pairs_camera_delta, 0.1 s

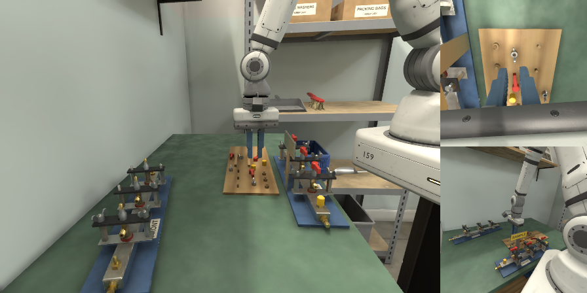R 94 18 628, 3 95 31, -100 3 1, 15. Base. Camera 320, -3 -95 -31

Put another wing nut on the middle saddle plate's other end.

position x=+0 y=+8 z=+3 | base forward=+0 left=+0 turn_left=+0.0
